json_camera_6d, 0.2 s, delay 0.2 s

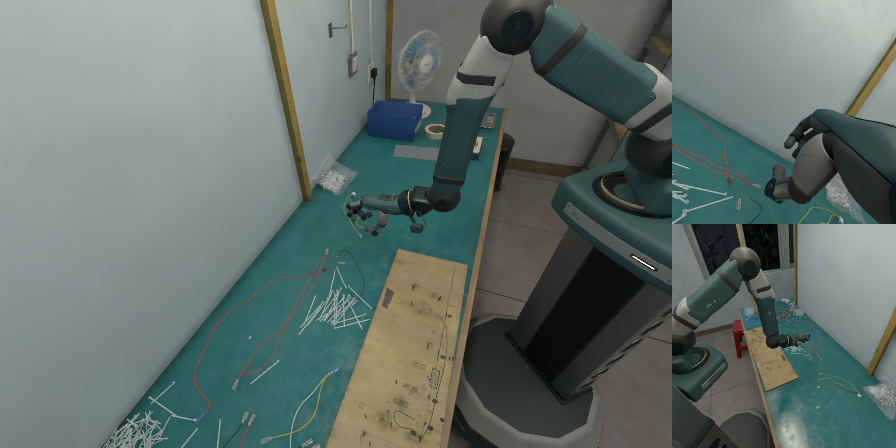R 62 6 867, -45 64 62, -79 -60 5, 17, tips 17 24 107, 17 69 108, 6 44 74. Camera 775, -8 -73 -68
{"arm": {"position": [0.062, 0.006, 0.867], "rotation": [-0.409, 0.473, -0.781, -0.795, -0.605, 0.049], "gripper": 0.017, "thumb": [0.017, 0.024, 0.107], "index": [0.017, 0.069, 0.108], "middle": [0.006, 0.044, 0.074]}}

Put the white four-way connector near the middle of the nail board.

{"arm": {"position": [0.051, -0.073, 0.936], "rotation": [-0.569, 0.382, -0.728, -0.692, -0.700, 0.174], "gripper": 0.017, "thumb": [0.017, 0.024, 0.107], "index": [0.016, 0.069, 0.108], "middle": [0.006, 0.044, 0.075]}}
